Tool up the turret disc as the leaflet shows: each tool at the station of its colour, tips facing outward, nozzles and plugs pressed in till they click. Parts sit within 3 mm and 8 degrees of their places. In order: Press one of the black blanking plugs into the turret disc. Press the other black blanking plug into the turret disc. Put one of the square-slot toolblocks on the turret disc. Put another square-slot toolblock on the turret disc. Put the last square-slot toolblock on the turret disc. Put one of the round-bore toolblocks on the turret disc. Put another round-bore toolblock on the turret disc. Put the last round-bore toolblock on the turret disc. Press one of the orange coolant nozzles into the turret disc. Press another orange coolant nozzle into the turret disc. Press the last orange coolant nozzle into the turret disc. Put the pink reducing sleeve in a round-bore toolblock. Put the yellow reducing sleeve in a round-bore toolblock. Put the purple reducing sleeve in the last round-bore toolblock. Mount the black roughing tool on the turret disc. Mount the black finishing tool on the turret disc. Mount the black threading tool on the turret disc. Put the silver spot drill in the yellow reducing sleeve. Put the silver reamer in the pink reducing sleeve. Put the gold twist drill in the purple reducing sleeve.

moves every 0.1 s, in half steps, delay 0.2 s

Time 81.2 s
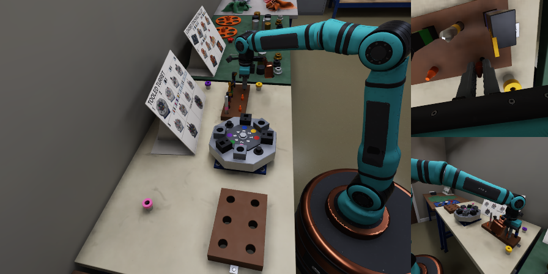C544 R537680528500600500521500598012

R508444356500480502500
R510448351500480500500
R510452348498480500500
R510456344498478500500
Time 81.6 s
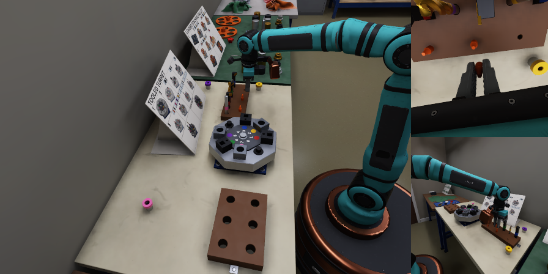C544 R538670506500600501510499599012

R509458345498478500500
R510460344498478500500
R510460344498478500500
R508462344498478500500
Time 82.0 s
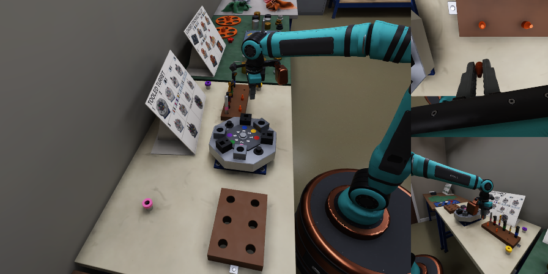C544 R540663480500600501497499600012

R510466344498478500500
R509470344498478500500
R510476346498480500500
R510482351498480500500
